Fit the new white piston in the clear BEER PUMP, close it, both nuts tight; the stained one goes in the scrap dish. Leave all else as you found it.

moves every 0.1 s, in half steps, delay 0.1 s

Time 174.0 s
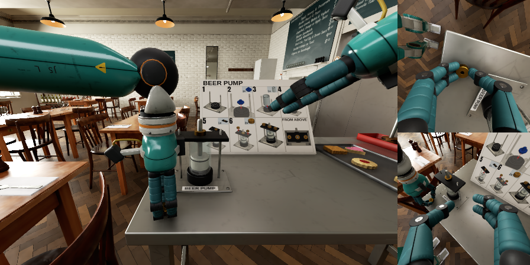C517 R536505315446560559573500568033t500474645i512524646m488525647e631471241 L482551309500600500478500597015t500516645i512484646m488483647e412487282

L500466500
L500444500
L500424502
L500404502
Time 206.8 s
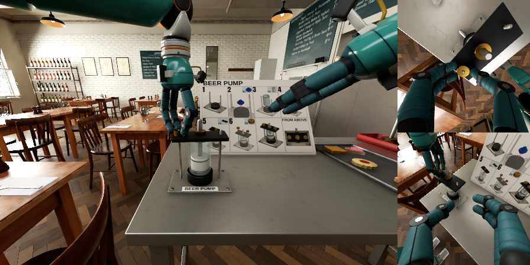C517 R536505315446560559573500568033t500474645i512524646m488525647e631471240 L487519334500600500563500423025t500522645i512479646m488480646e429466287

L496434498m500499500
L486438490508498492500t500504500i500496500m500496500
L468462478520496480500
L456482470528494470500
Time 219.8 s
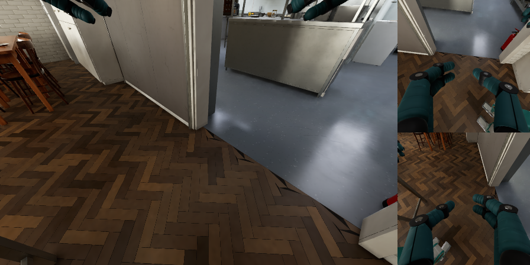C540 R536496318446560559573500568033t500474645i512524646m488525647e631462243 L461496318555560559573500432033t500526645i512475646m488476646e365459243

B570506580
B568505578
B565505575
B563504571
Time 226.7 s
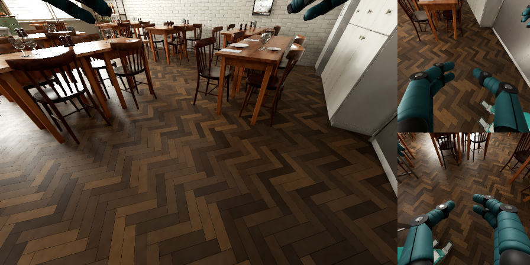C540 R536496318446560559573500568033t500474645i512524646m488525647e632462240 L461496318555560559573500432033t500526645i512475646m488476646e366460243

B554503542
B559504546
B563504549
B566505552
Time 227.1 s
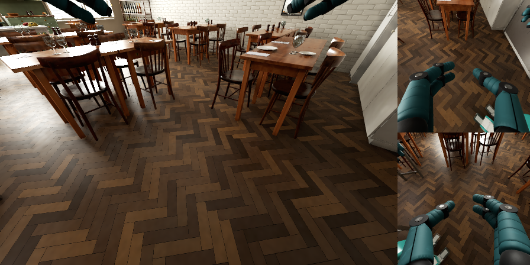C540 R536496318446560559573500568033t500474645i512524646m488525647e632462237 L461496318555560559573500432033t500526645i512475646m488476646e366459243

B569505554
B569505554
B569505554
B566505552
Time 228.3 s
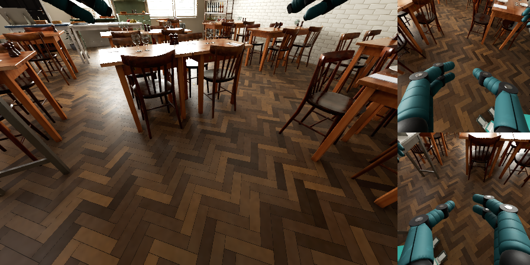C541 R536496318446560559573500568033t500474645i512524646m488525647e632462240 L461496318555560558573500432033t500526645i512475646m488476646e366459243

hold
B505500501
B511500500
B520500500
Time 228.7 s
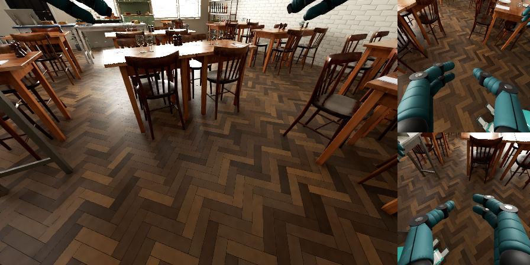C540 R536496318446559559573500568033t500474645i512524646m488525647e631463243 L461496318555559559573500432033t500526645i512475646m488476646e365460244

B529500500
B537500500
B543500500
B549500500
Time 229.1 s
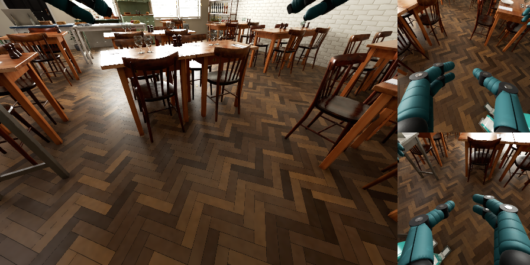C540 R536496318446560559573500568033t500474645i512524646m488525647e631462241 L461496318555560559573500432033t500526645i512475646m488476646e365460241

B555500500
B560500500
B564501500
B566501501
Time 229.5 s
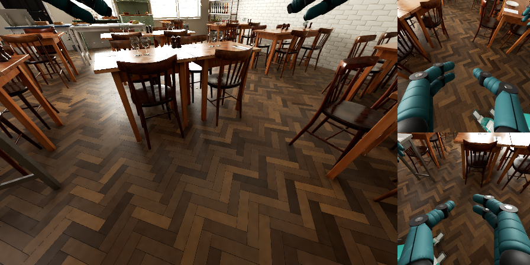C540 R536496318446560559573500568033t500474645i512524646m488525647e631462240 L461496318555560559573500432033t500526645i512475646m488476646e365459240

B569501501
B571500500
B571500500
B571500500
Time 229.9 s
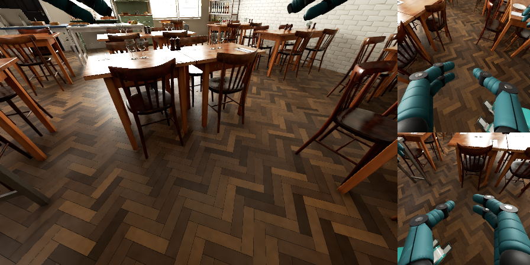C540 R536496318446560559573500568033t500474645i512524646m488525647e631462239 L461496318555560559573500432033t500526645i512475646m488476646e365459240

B569501500
B567501500
B564501500
B559500500
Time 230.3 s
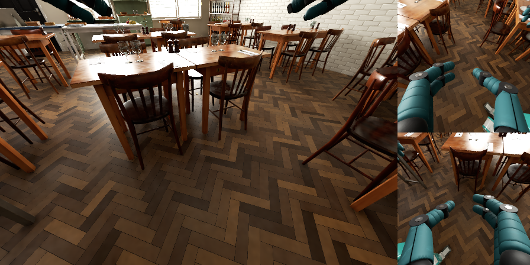C540 R536496318446560559573500568033t500474645i512524646m488525647e631462239 L461496318555560558573500432033t500526645i512475646m488476646e366459240

B554500500
B549500501
B543501501
B536501500
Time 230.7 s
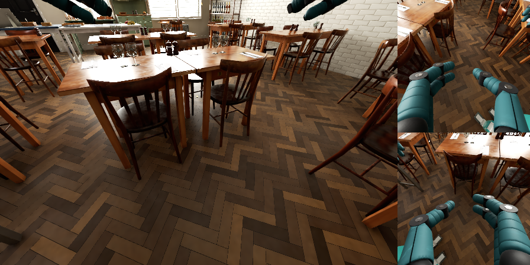C541 R536496318446560559573500568033t500474645i512524646m488525647e631462240 L461496318555560558573500432033t500526645i512475646m488476646e365459241

B529500500
B521500500
B513500500
hold
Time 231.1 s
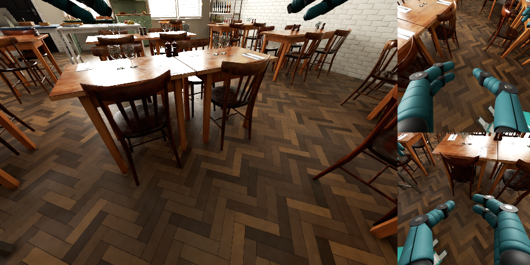C541 R536496318446560559573500568033t500474645i512524646m488525647e631462242 L461496318555560558573500432033t500526645i512475646m488476646e365459242

B503500498
B507500495
B513500492
B520501489
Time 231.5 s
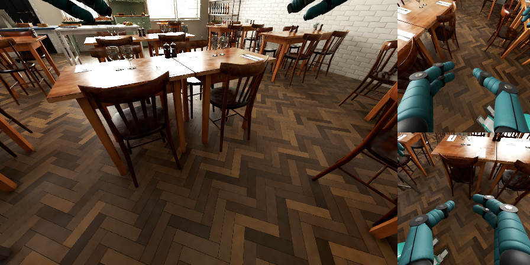C540 R536496318446559559573500568033t500474645i512524646m488525647e631462244 L461496318555559559573500432033t500526645i512475646m488476646e365460243

B525501486
B530501483
B535501479
B539501476
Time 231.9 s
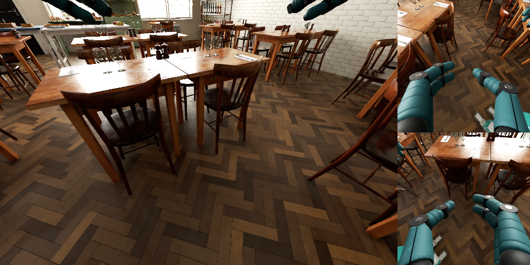C540 R536496318446560559573500568033t500474645i512524646m488525647e631462243 L461496318555560559573500432033t500526645i512475646m488476646e365460241

B543501474
B548501472
B552501469
B556501467
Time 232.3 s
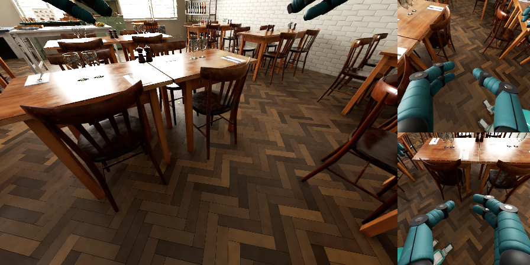C540 R536496318446560559573500568033t500474645i512524646m488525647e631462242 L461496318555560559573500432033t500526645i512475646m488476646e365460240

B560501464
B563501462
B565500461
B568500459
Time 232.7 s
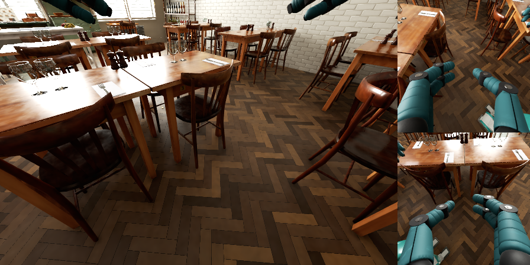C540 R536496318446560559573500568033t500474645i512524646m488525647e631462242 L461496318555560559573500432033t500526645i512475646m488476646e365459238

B569500458
B571501457
B573501457
B574501456
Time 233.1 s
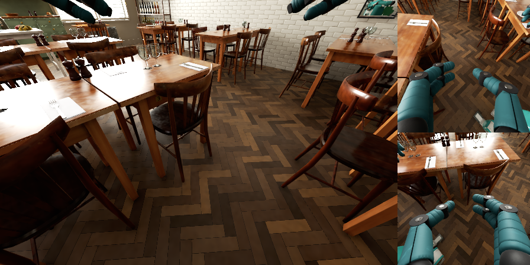C540 R536496318446560559573500568033t500474645i512524646m488525647e631462241 L461496318555560559573500432033t500526645i512475646m488476646e365459238

B574500456
B574500455
B573500456
B573500456
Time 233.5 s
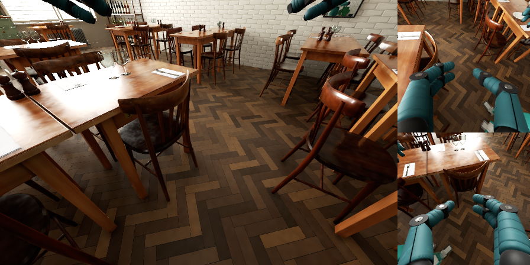C540 R536496318446560559573500568033t500474645i512524646m488525647e631462241 L461496318555560558573500432033t500526645i512475646m488476646e365459237

B572501457
B570501458
B568501460
B565500461
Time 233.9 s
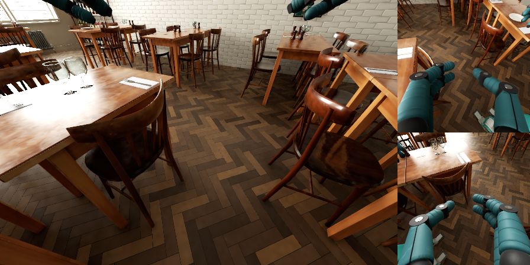C541 R536496318446560559573500568033t500474645i512524646m488525647e631462241 L461496318555560558573500432033t500526645i512475646m488476646e365459238

B563500462
B560501464
B556501466
B553501468
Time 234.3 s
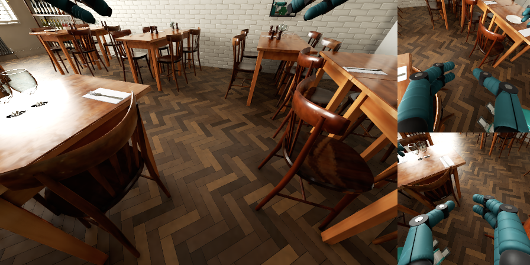C540 R536496318446560559573500568033t500474645i512524646m488525647e631462241 L461496318555560558573500432033t500526645i512475646m488476646e365459239

B549501471
B545501473
B540501476
B535501479
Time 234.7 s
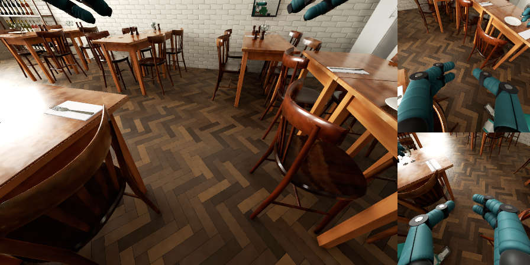C541 R536496318446560559573500568033t500474645i512524646m488525647e631462242 L461496318555560558573500432033t500526645i512475646m488476646e365459240

B530501482
B524501485
B519501488
B514501492
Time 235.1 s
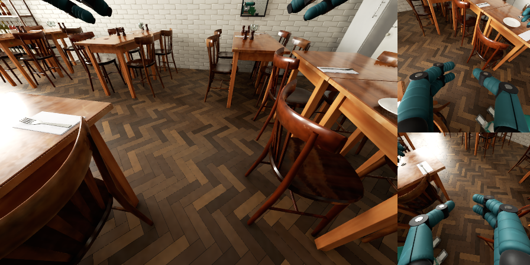C541 R536496318446560559573500568033t500474645i512524646m488525647e631462242 L461496318555560558573500432033t500526645i512475646m488476646e365459242

B509500495
hold
hold
hold
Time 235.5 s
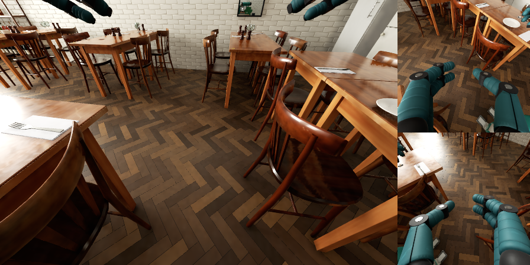C541 R536496318446560559573500568033t500474645i512524646m488525647e631462243 L461496318555560558573500432033t500526645i512475646m488476646e365459243

hold
hold
hold
hold
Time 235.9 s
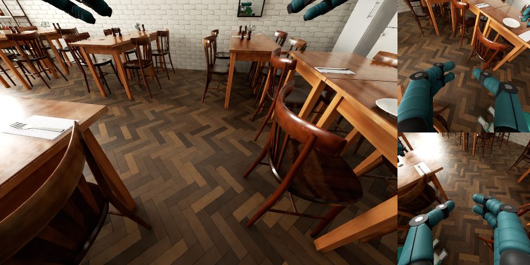C540 R536496318446560559573500568033t500474645i512524646m488525647e631462243 L461496318555560558573500432033t500526645i512475646m488476646e365459243

hold
B501500500
B505500500
B511500500
B518500500
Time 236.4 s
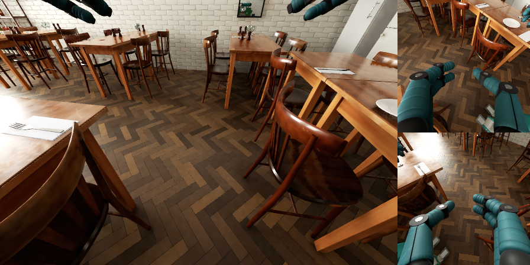C540 R536496318446560559573500568033t500474645i512524646m488525647e631462243 L461496318555560559573500432033t500526645i512475646m488476646e365460244

B524500500
B530500500
B535500500
B540500500
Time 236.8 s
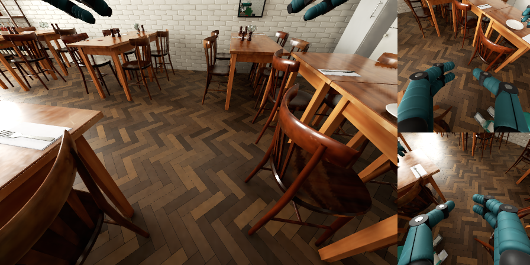C540 R536496318446560559573500568033t500474645i512524646m488525647e631462241 L461496318555560559573500432033t500526645i512475646m488476646e365460242

B545501500
B550501500
B554500500
B558500499
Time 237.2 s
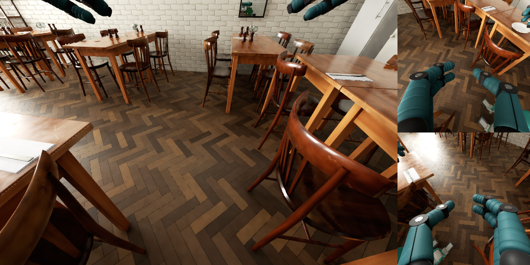C540 R536496318446560559573500568033t500474645i512524646m488525647e631462240 L461496318555560559573500432033t500526645i512475646m488476646e366459241

B562500499
B565500500
B567500500
B569501500
